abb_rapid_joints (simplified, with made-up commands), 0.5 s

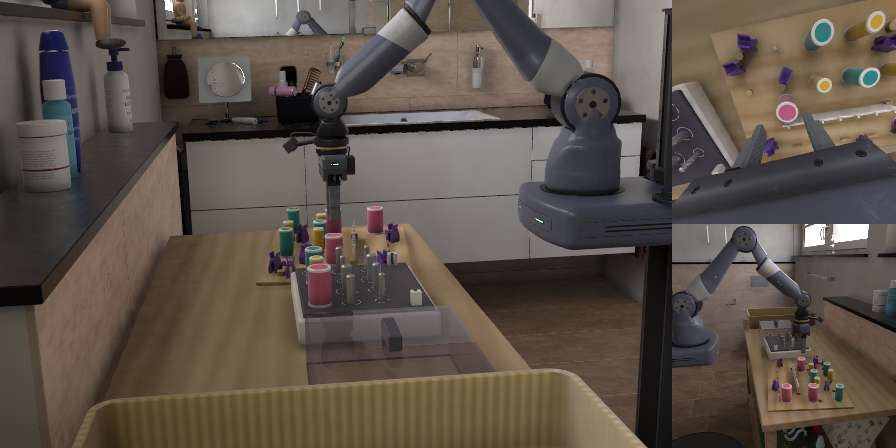R joints 9 50 81 0 49 -8, 552 -74 900, 0 0 -100, 0 -100 0, 54. Torso joints 555. Base. Camera 703 1532 1256, -9 -97 -23, -99 10 -3
MoveAbsJ [8.6,50.2,80.5,0.0,49.1,-8.4], v10, fine, tool0;
g_MoveTo 54.2;
Set_torso [554.5];
Set_base [0.0,0.0,0.0];

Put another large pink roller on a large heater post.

MoveAbsJ [9.0,53.2,80.5,-0.1,46.0,-8.7], v60, fine, tool0;
Set_base [-0.1,0.1,0.0];
